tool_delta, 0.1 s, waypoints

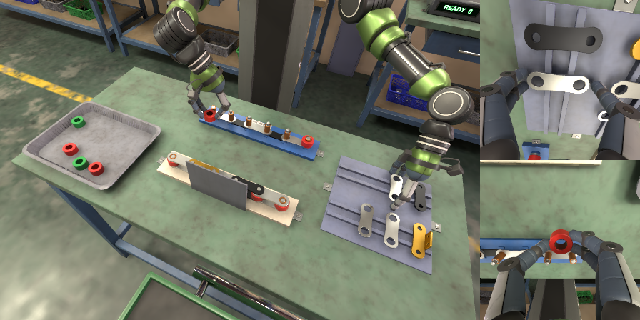R -77 504 574, -1 100 0, -95 -1 32, 27, tips 0 -23 145, 12 22 147, -12 22 147. L 428 576 371, 1 100 2, -41 2 -91, 98, tips 0 58 145, 12 -57 147, -12 -57 146. Base. Camera 1439, 2 78 62, 100 -2 0

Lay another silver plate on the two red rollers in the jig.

R474393489501500486485t500509498i500492498m500493499 L500500500500501499500t500499500i500500500m500500500 B500500500
